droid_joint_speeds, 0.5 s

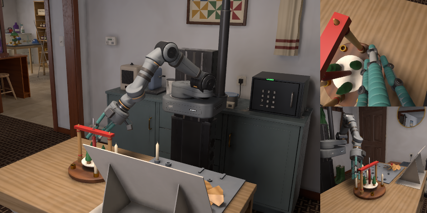R joints -65 91 47 98 -103 23 86, 594 -191 115, 37 -55 -75, -51 -80 33, 32. Torso joints 762. Base. Camera 1651 778 675, -83 -48 -27, -51 86 2

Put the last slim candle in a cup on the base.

[-0.06, -0.05, -0.34, 0.31, 0.18, 0.08, -0.13, 0.75, 0.000, 0.000, 0.000, 0.000]
